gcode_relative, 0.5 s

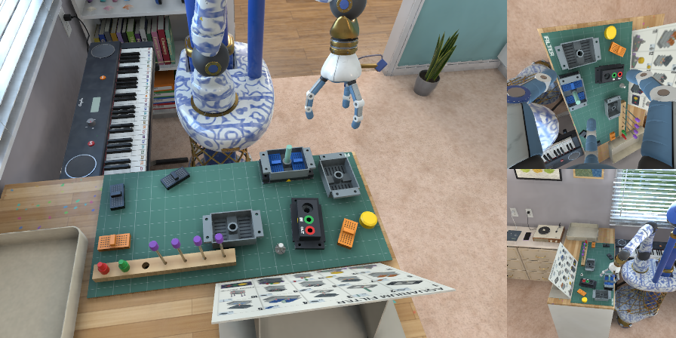R 363 298 256, 35 2 -94, 74 -62 26, 114, tips 0 -65 147, 56 32 147, -56 32 147. Base. Camera 959 6 873, -59 9 -81, 12 99 2

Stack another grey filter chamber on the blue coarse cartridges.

G91 G1 X10.7 Y29.7 Z-88.7 A-7.6 B10.8 C22.9 S114.0
